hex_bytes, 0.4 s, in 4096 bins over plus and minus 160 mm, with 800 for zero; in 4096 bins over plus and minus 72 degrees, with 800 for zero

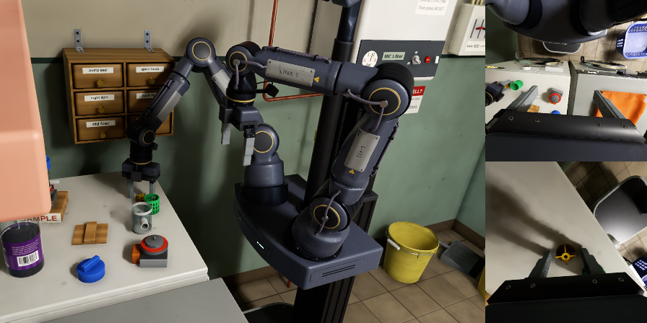R -257 749 1191, 0 100 0, 99 0 -16, 59. L 26 437 942, 0 100 0, 43 0 -90, 110. Base. Camera 765, 4 44 89, 100 -10 0

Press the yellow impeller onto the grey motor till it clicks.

7F98028017FC8017FFFFA800800800800800800000800800800
